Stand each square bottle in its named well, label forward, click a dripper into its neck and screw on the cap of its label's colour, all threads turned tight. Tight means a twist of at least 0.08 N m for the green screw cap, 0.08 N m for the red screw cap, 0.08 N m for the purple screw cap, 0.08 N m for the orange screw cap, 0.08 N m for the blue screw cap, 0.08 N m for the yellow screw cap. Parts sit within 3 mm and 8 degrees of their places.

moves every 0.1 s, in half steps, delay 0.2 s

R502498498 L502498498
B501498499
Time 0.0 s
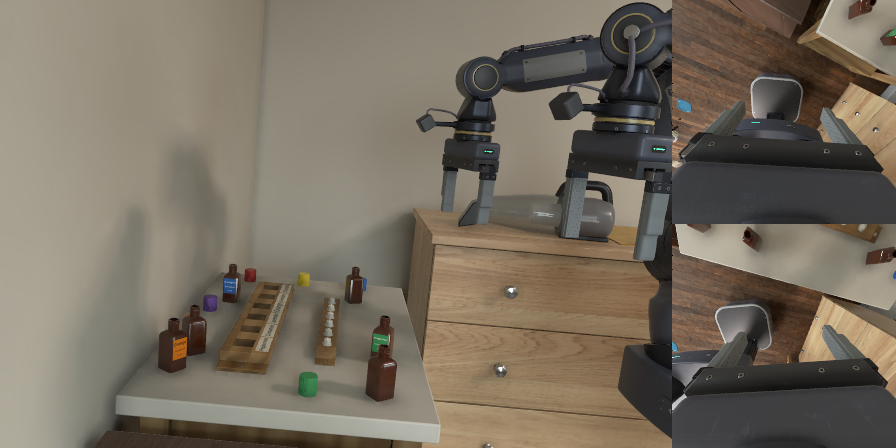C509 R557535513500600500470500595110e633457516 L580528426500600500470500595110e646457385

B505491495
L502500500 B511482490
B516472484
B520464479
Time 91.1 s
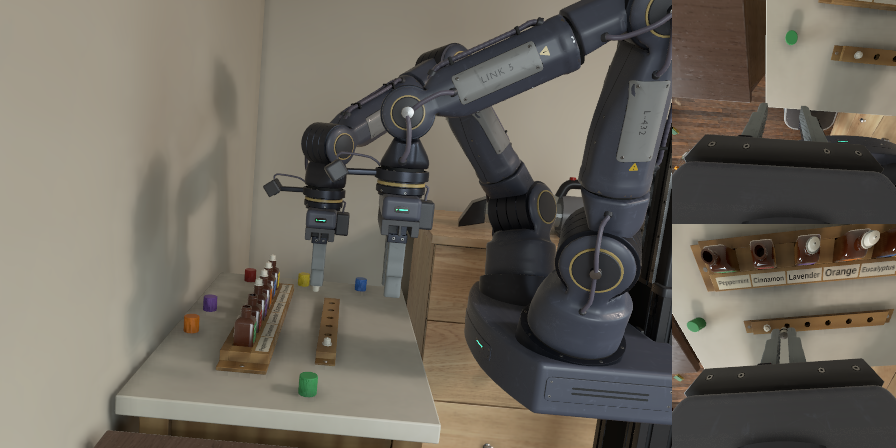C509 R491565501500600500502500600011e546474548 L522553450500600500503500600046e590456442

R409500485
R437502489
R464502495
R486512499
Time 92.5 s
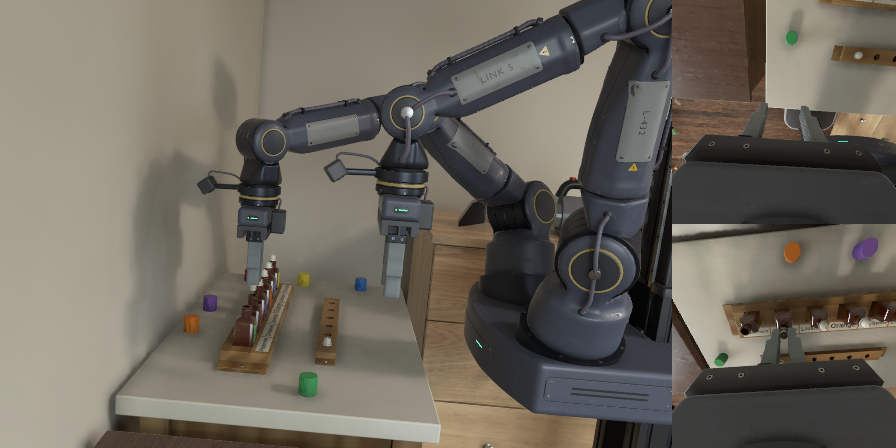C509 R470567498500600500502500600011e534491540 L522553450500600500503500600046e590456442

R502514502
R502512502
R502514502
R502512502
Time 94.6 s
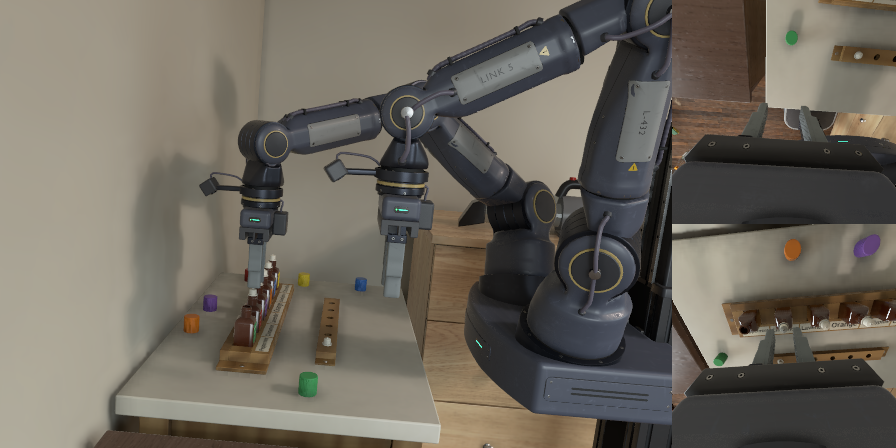C509 R473568497500600500502500600026e536488541 L522553450500600500503500600046e590456442

R605500483
R605508483
R589524486
R563556492
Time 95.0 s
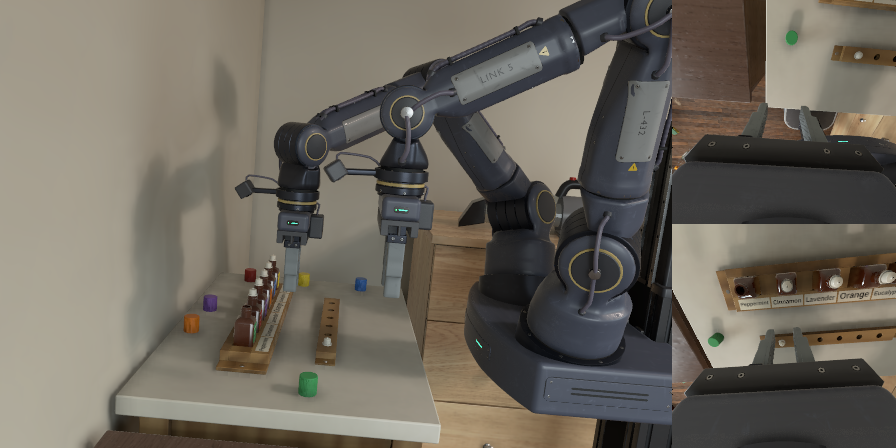C509 R492568494499600500502500600026e546476542 L522553450500600500503500600046e590456442

R536580497
R516572501
R506548502
R502518502
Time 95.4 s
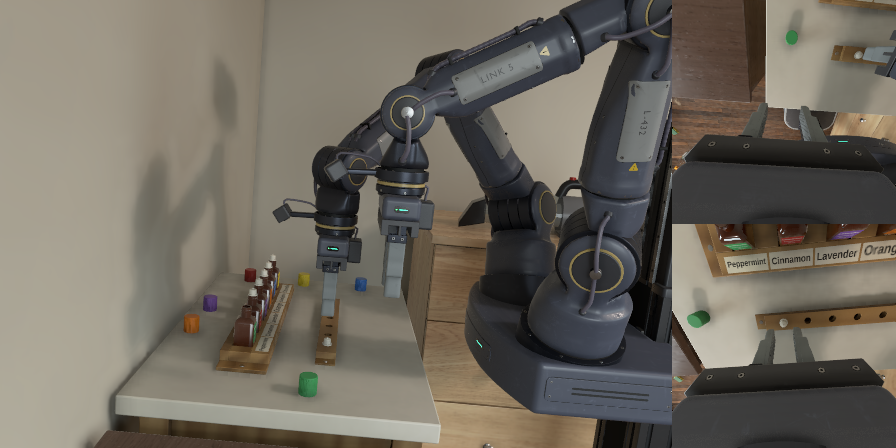C509 R503580492500600500502500600026e547478539 L522553450500600500503500600046e590456442

R502506502
hold
hold
hold
R502508500
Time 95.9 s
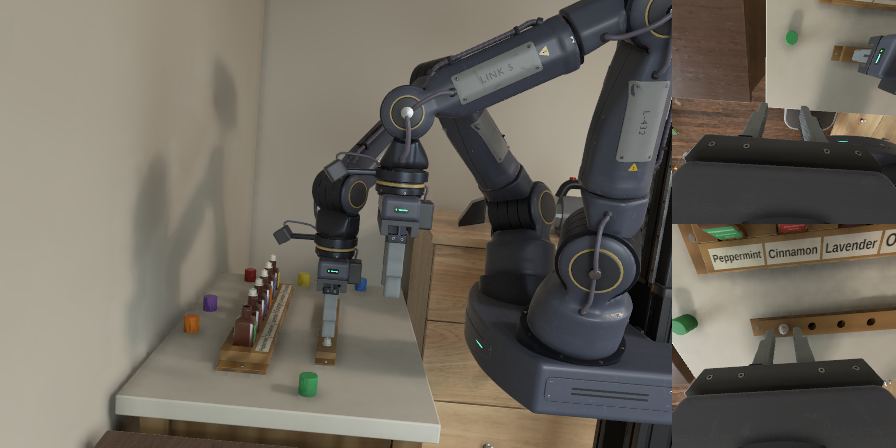C509 R503584492500600500502500600026e546479538 L522553450500600500503500600046e590456442

R502516500500502500500
R502520502
R502516502
hold
R502502502
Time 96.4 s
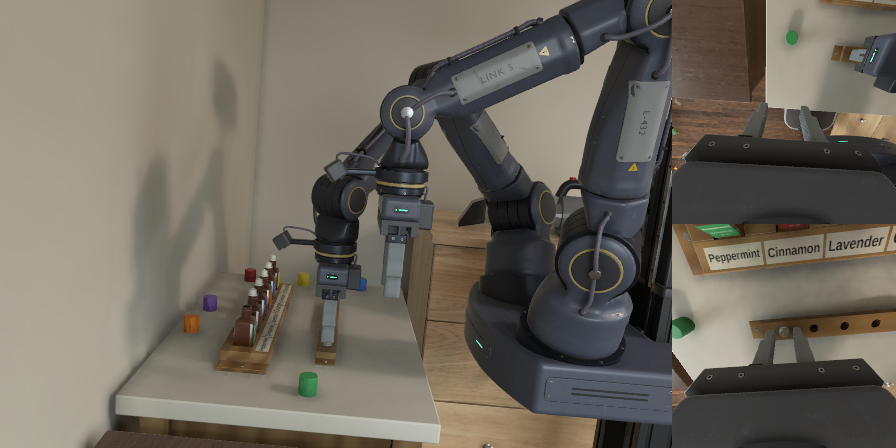C509 R503588492500600500503500600026e545480537 L522553450500600500503500600046e590456442

hold
R502500502500500500474
hold
R502498500
hold
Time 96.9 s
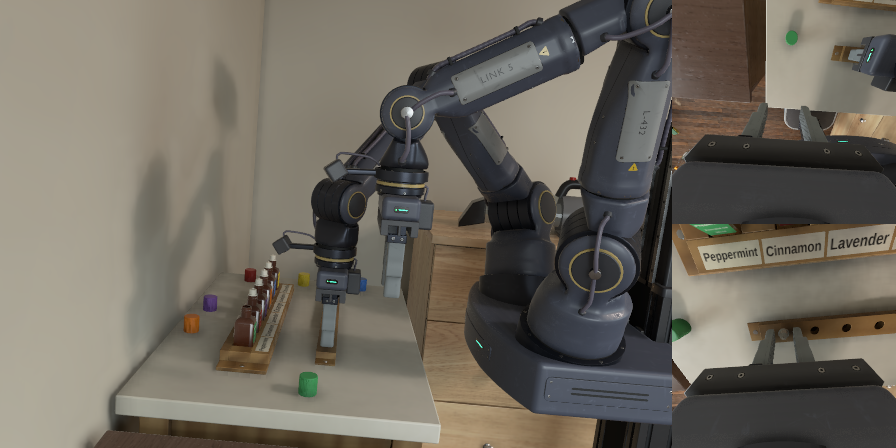C509 R503589492500600500503500600026e544481537 L522553450500600500503500600046e590456442

hold
hold
hold
hold
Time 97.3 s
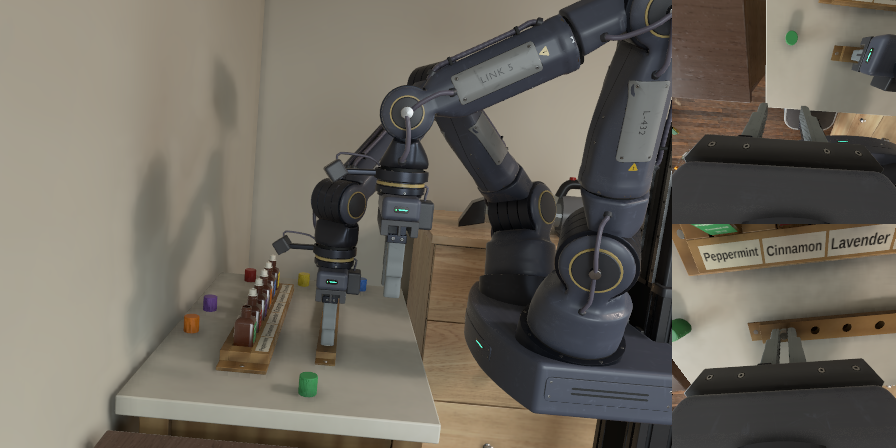C509 R503588492500600500503500600011e545481537 L522553450500600500503500600046e590456442

R502484502
R500466502
R496432500
R488406497
R465398489
R441416484
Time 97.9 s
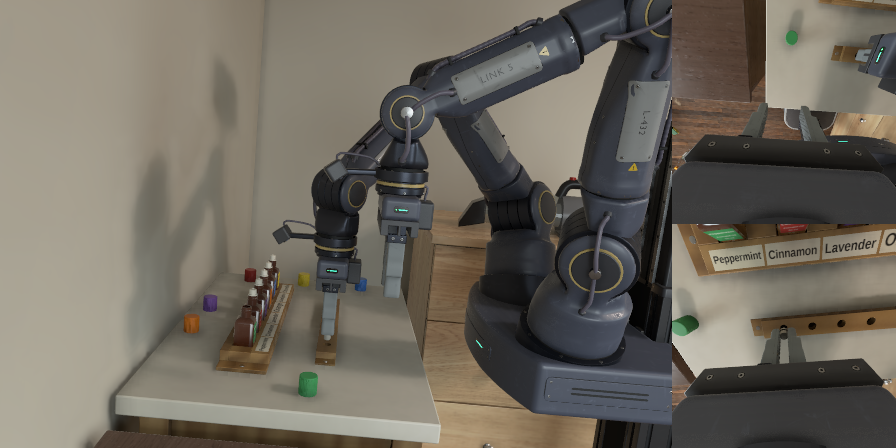C509 R502579492500600500503500600011e548476540 L522553450500600500503500600046e590456442

R412450474
R396480469
R398498469
R410500474
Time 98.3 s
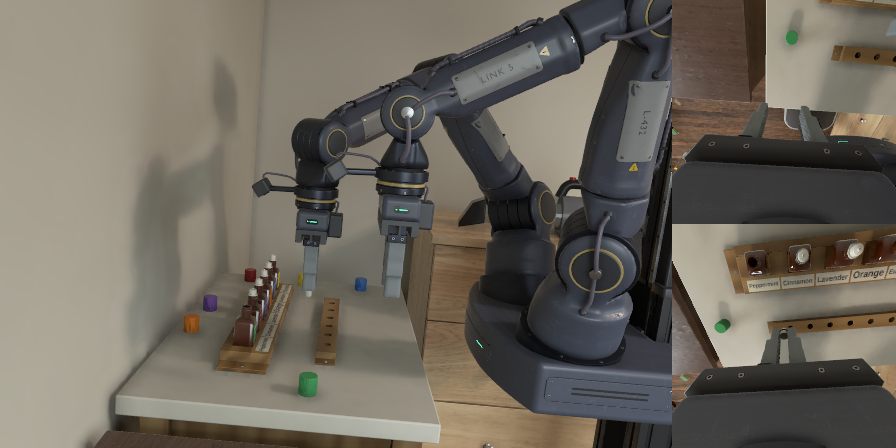C509 R488564487501600500503500600011e542484536 L522553450500600500503500600046e590456442

R435502481
R461504489
R484512497
R496518500
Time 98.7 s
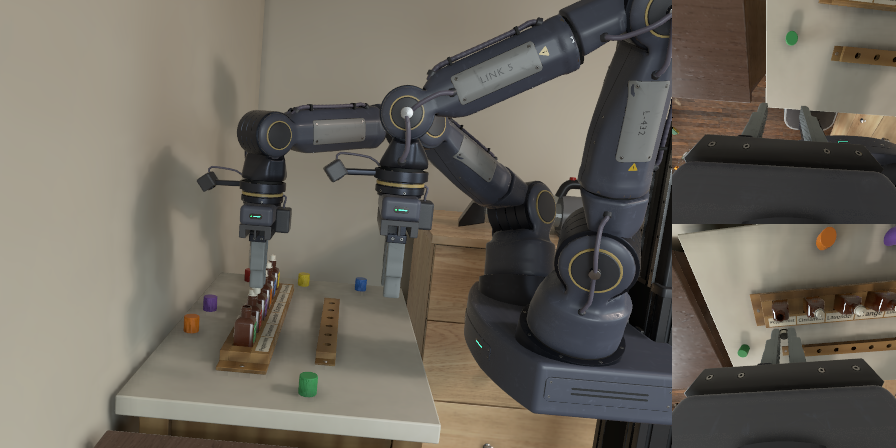C509 R472564482501600500503500600011e534502529 L522553450500600500503500600046e590456442

R500516502
hold
R502500502
hold
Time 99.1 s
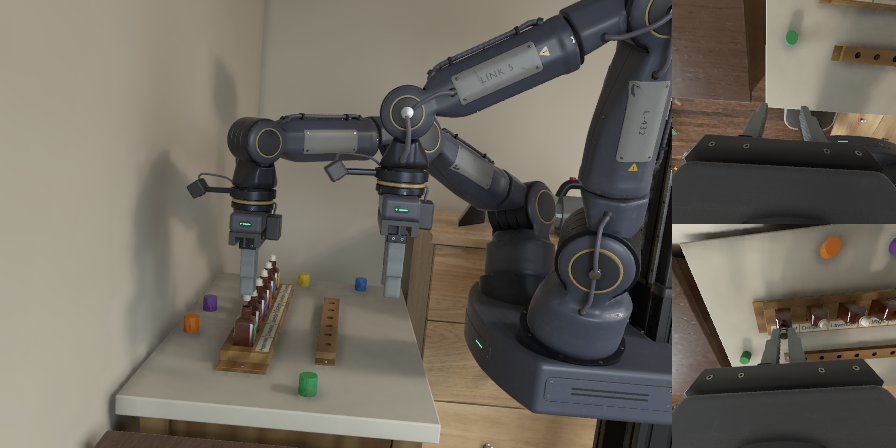C509 R470567481500600500503500600011e533504528 L522553450500600500503500600046e590456442

hold
R502502502
R502510502
R504516502
R504514502
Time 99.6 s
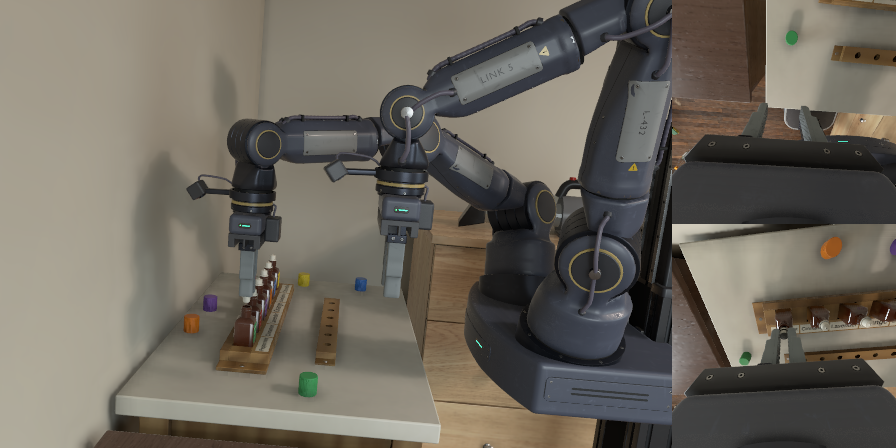C509 R470569481500600500503500600011e533504528 L522553450500600500503500600046e590456442

R502512502
R502512502
R502514502
R502514502
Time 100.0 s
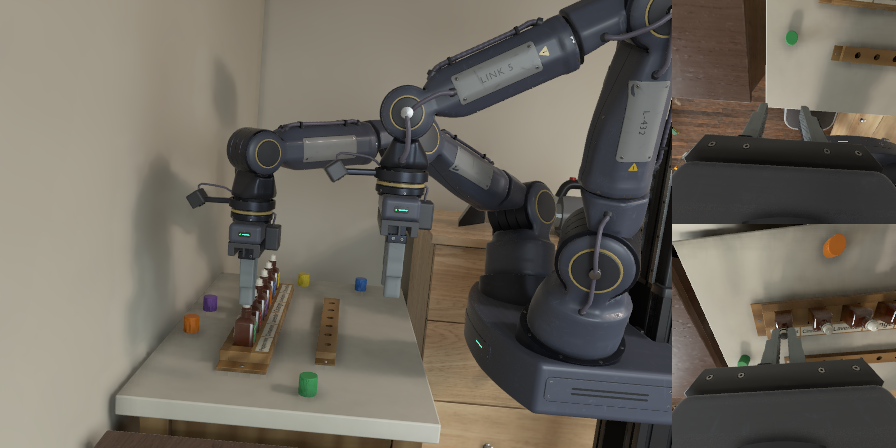C509 R470571481500600500503500600011e533504528 L522553450500600500503500600046e590456442

R502518502
hold
hold
R502500502500500500511
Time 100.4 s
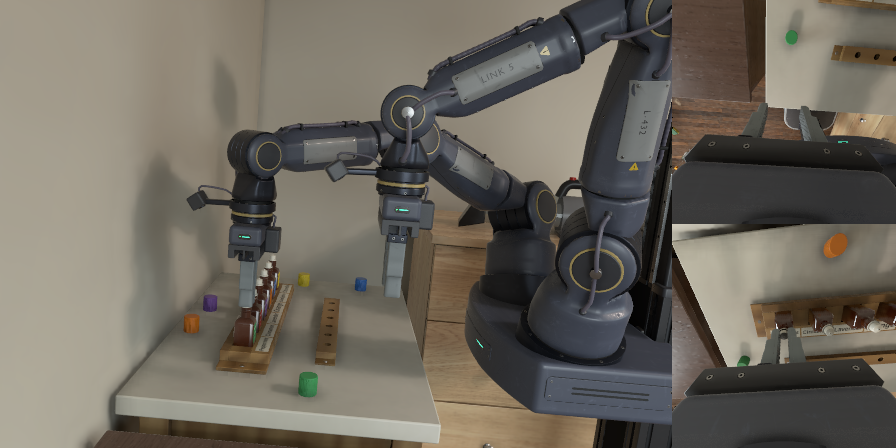C509 R470572481500600500503500600011e532505528 L522553450500600500503500600046e590456442

R502502502500498500515
hold
hold
hold
R502494502
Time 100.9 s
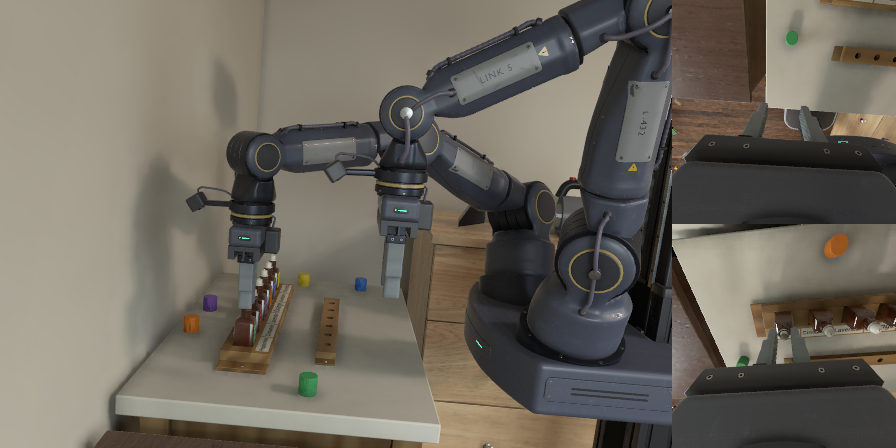C509 R470573481500600500502500600026e532505528 L521553450500600500503500600046e590457442

R502482502
R502468504
R499462510
R492466524500500502514
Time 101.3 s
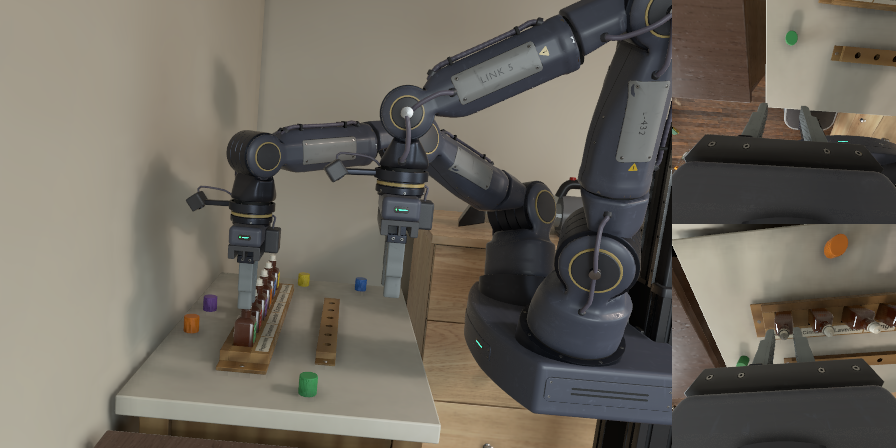C509 R470570481500600500502500600026e533504528 L522553450500600500503500600046e590456442

R478480553
R466492584500502504500
R452498613500500506500
R445498630499500508500
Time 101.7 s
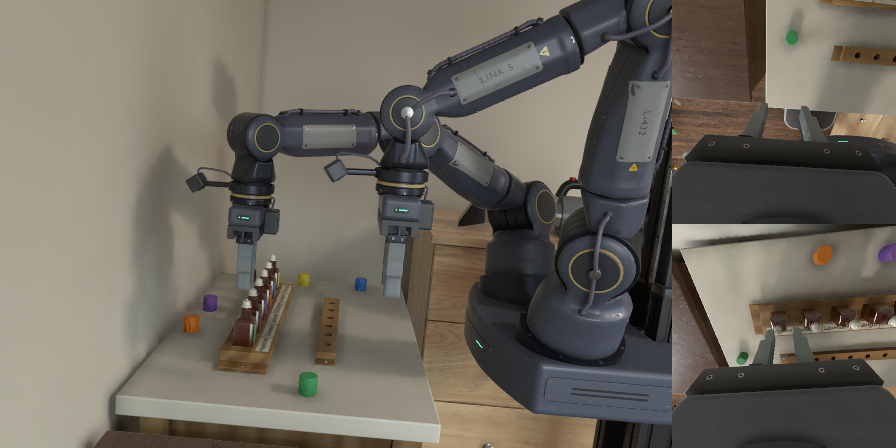C509 R467565488499600500502500600033e532499534 L522553450500600500503500600046e590456442

R440498634499500508500
R443502630501500508500
R447516619501500508500
R454536607
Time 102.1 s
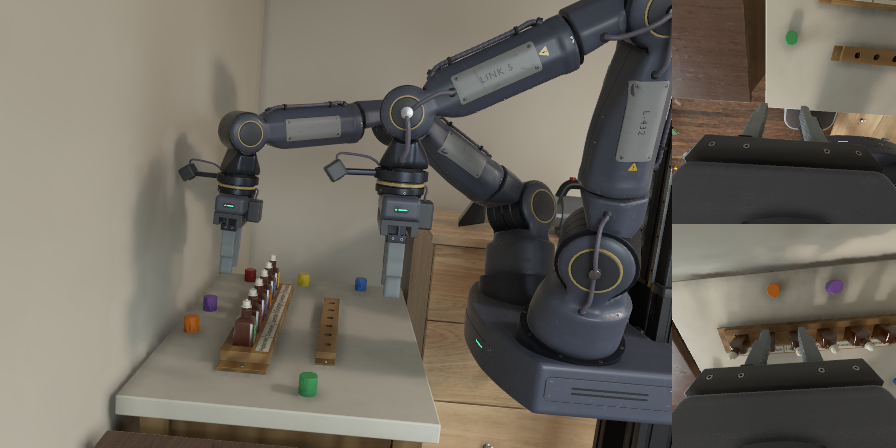C509 R455565514494600499502501600040e529495549 L522553450500600500503500600046e590456442

R471566572500500504500
R483588545
R495576518
R500548506
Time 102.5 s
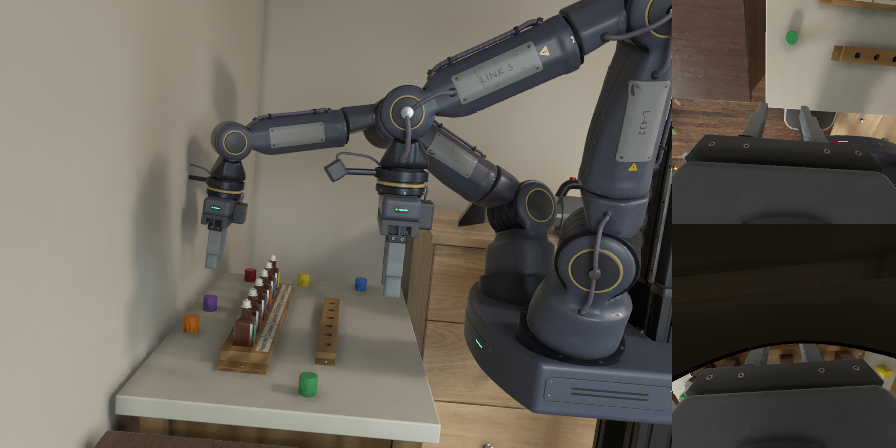C509 R446575533490600500502500600040e524500557 L522553450500600500503500600046e590456442

R502518500
hold
R502500500
hold
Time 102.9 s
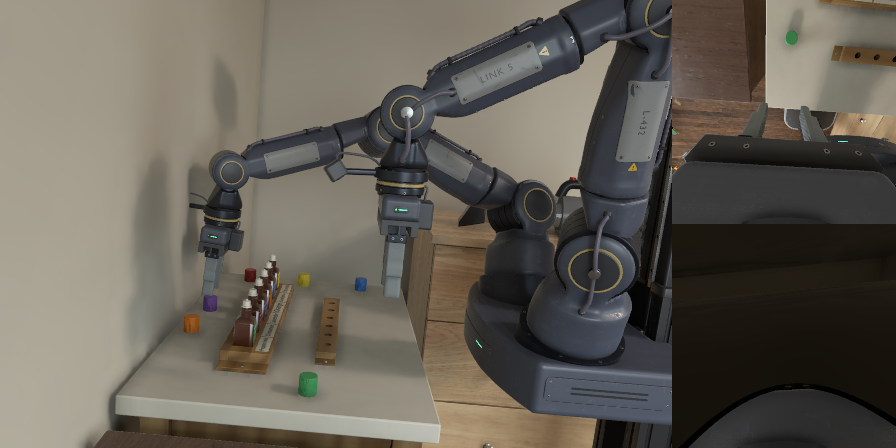C509 R446584534490599500502500600040e523502557 L522553450500600500503500600046e590456442

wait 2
R502510500
R502522500
R504528500
R504522500
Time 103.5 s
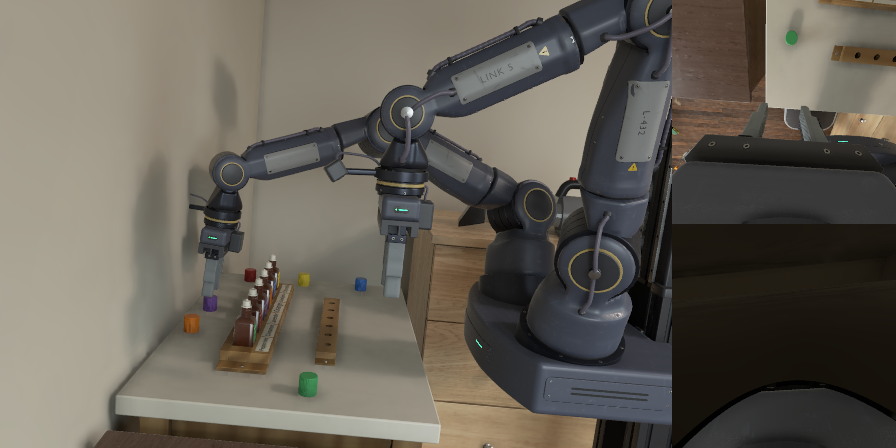C509 R446586534490599500502500600040e523503557 L522553450500600500503500600046e590456442

R502512502
hold
hold
R502498500500500502475
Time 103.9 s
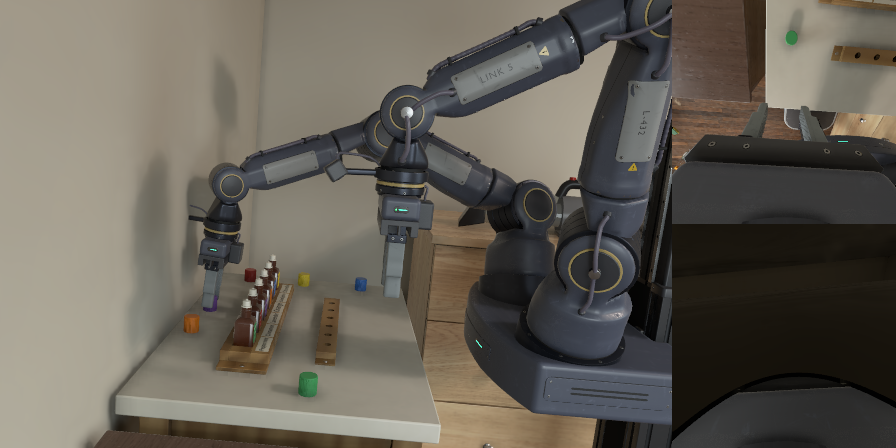C509 R446590534490599500502500600040e522505557 L522553450500600500503500600046e590456442

hold
hold
hold
hold
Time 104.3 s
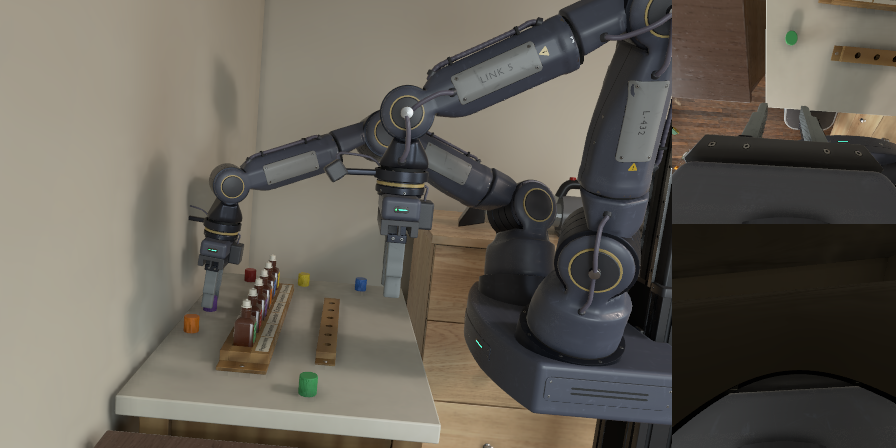C509 R446590534489599500502500600025e522504557 L522553450500600500503500600046e590456442

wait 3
R502484502
R502464500500496500500
R504430498500480500500
R506404496500456500500
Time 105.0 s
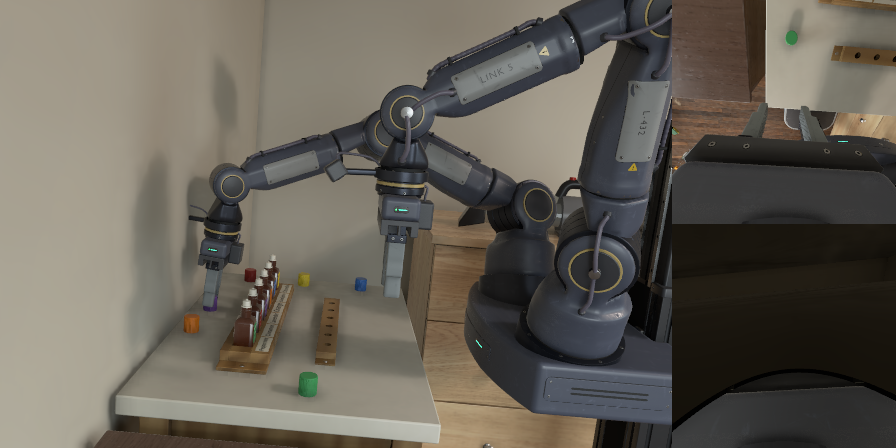C509 R446588534489599500502500600025e523503557 L522553450500600500503500600046e590456442

R511392493500422500500
R515404489500396498500
R523432482500380500500
R532464476500374500500
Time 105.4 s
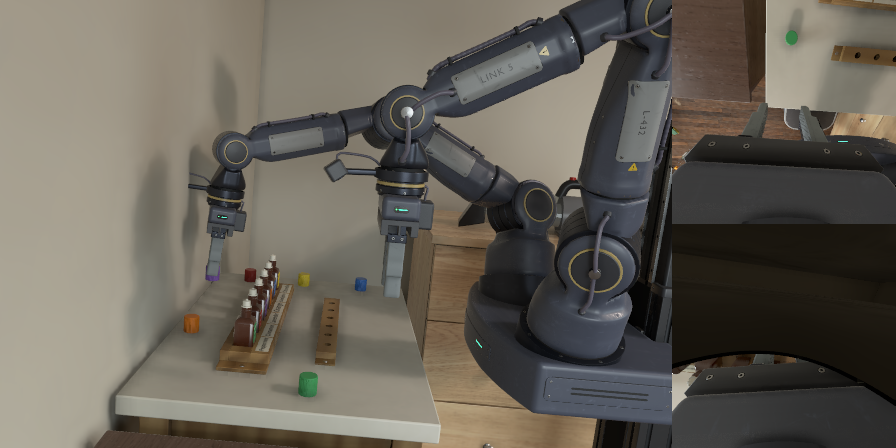C509 R447569532490599496463500593025e526496561 L522553450500600500503500600046e590456442

R540488469500374500500
R547496465500374500500
R551498462500378500500
R553498462500376500500
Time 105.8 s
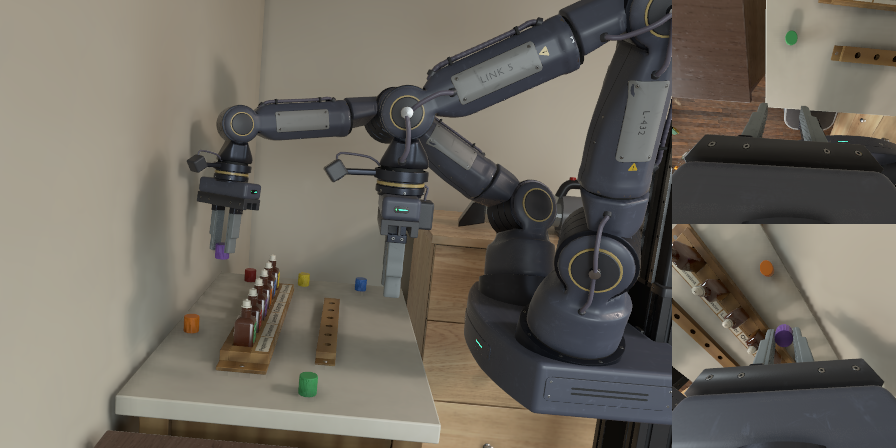C509 R453563527497599490405500531025e527493564 L522553450500600500503500600046e590456442

R551498462500378500500
R549498465500378500500
R542498469500378500500
R536498476500378500500
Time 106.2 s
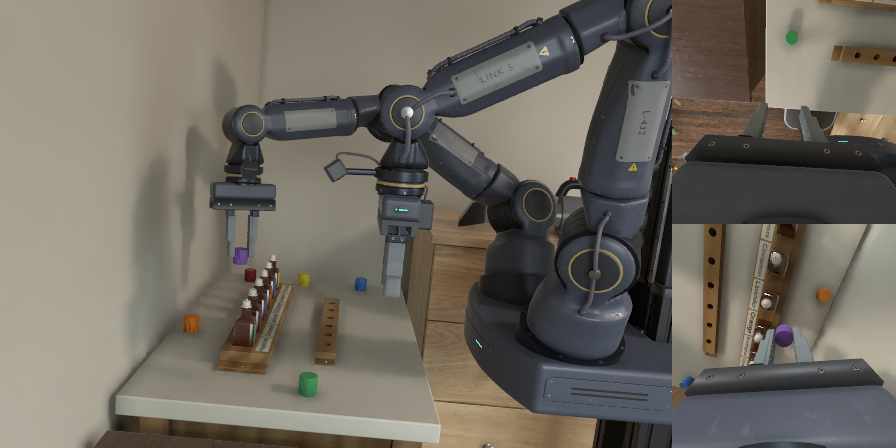C509 R464562519506599491416500446025e527493563 L522553450500600500503500600046e590456442

R529500482500376500500
R521500489498380500500
R512500495498394500500
R508500499500416500500
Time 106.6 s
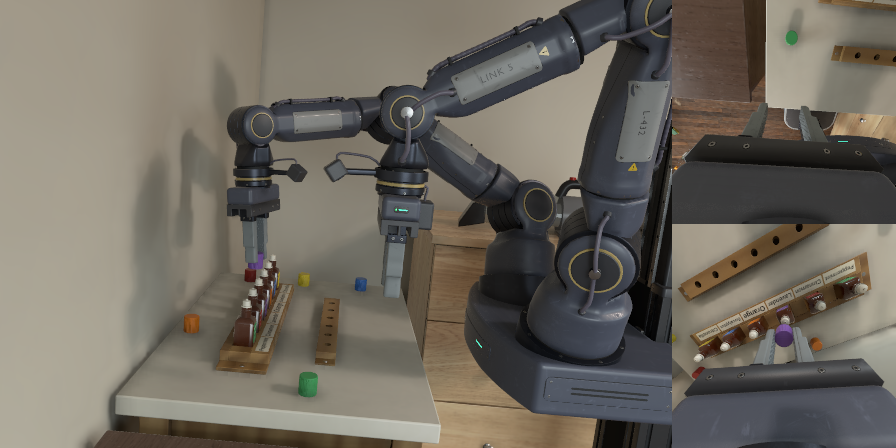C509 R470562514510599499486500401025e527495561 L522553450500600500503500600046e590456442

R504510500500452500500
R504518502
R502516502500496500500
hold
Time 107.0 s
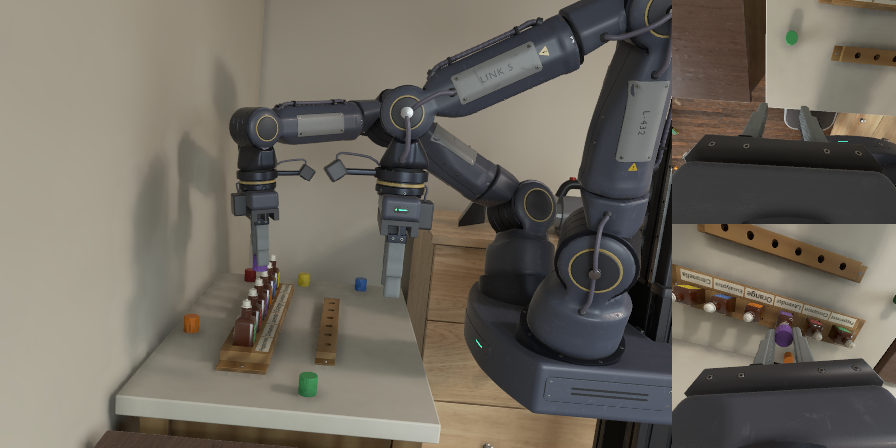C509 R471564513510599504536500407025e526496561 L522553450500600500503500600046e590456442

hold
hold
hold
R502504502
R502512502
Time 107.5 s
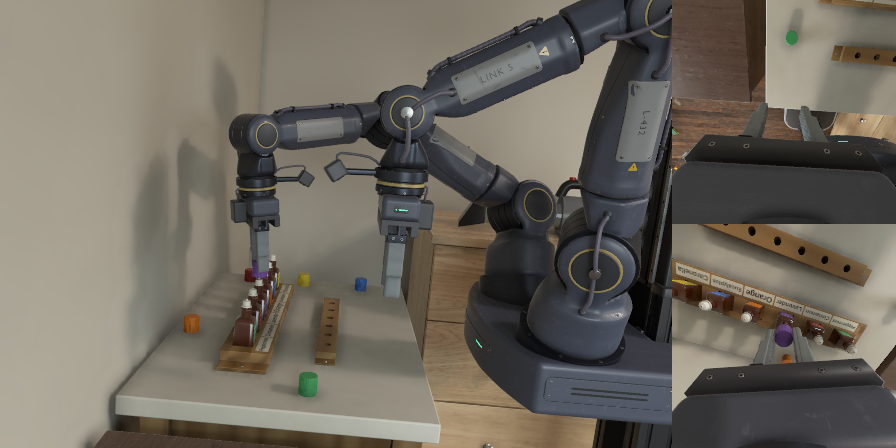C509 R471565513510599504536500407025e526496560 L522553450500600500503500600046e590456442

R502520502
R502522502
R502522502
R502520502
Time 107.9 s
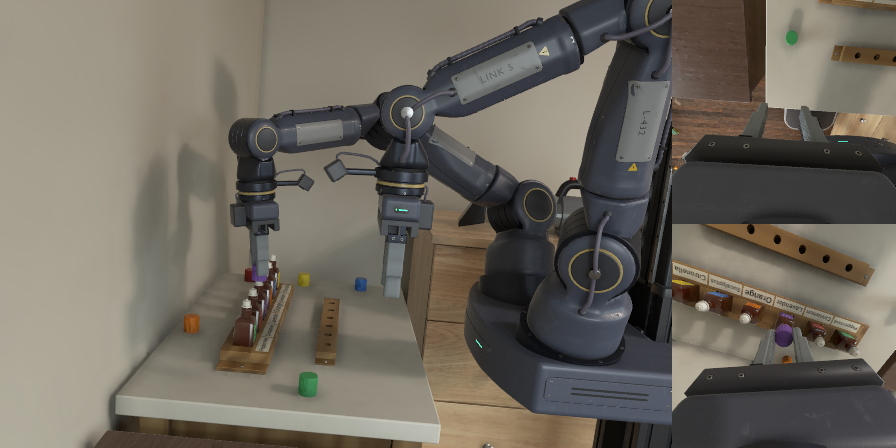C509 R471568514510599504536500407025e525498561 L522553450500600500503500600046e590456442

R502516500
R502514500
R502518500
hold
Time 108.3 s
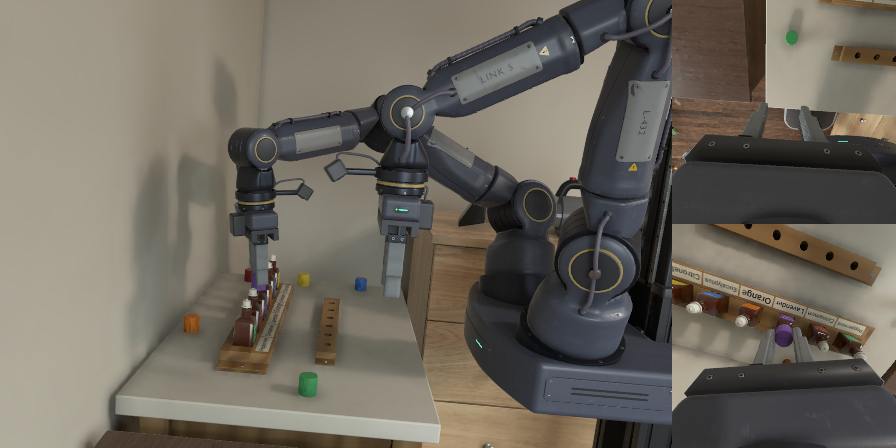C509 R471571514510599504536500407025e524498561 L522553450500600500503500600046e590456442

hold
R502500500500550500500
R502500500500598500500
R502500500500624502500
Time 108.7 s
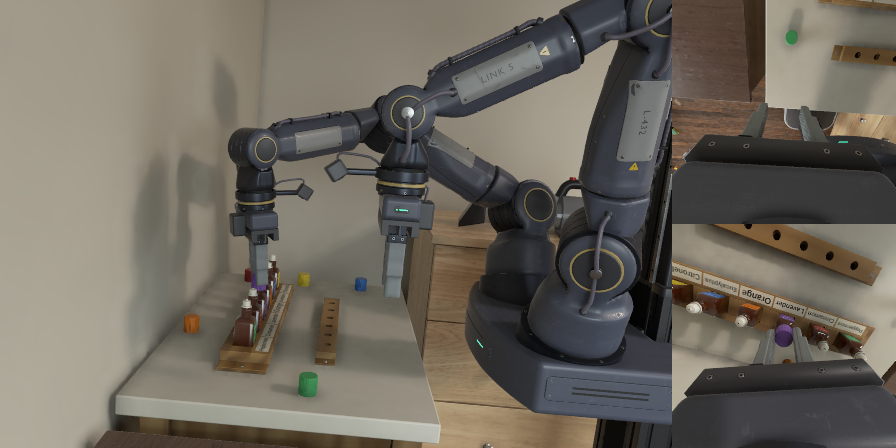C509 R471571514510599504534500406025e525498560 L522553450500600500503500600046e590456442

R502500502500628502500
R502500502500626502500
R502500502500624500500
R502500502502626500500
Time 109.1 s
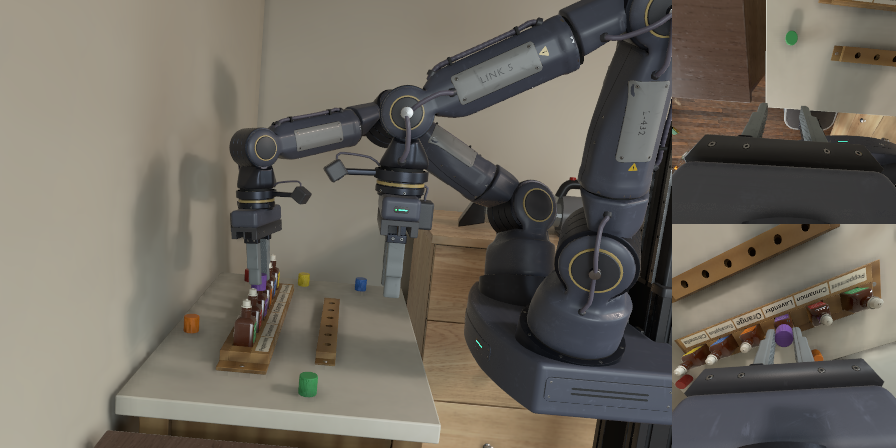C509 R471571513509599494451500413025e527494563 L522553450500600500503500600046e590456442

R502500502502626500500
R502500502502626500500
R502500502500626500500
R502500502500624498500
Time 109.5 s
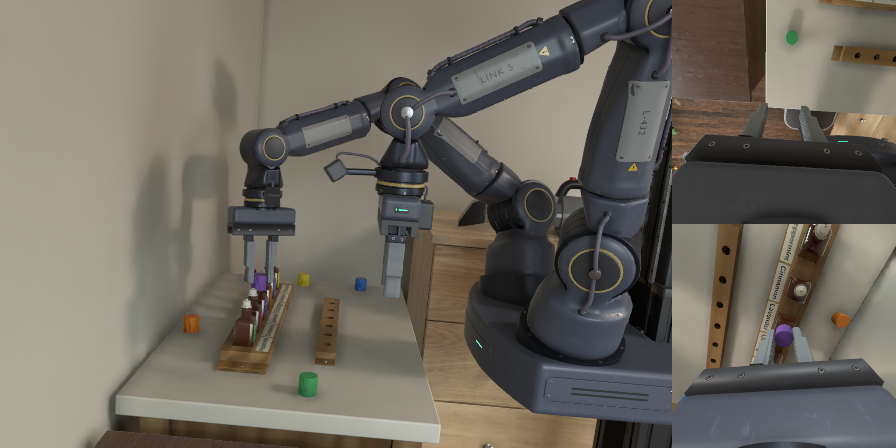C509 R471571513501599489401500484025e532487562 L522553450500600500503500600046e590456442

R502500504502626498500
R502500502502628498500
R502500504502624500500
R504500504500628500500
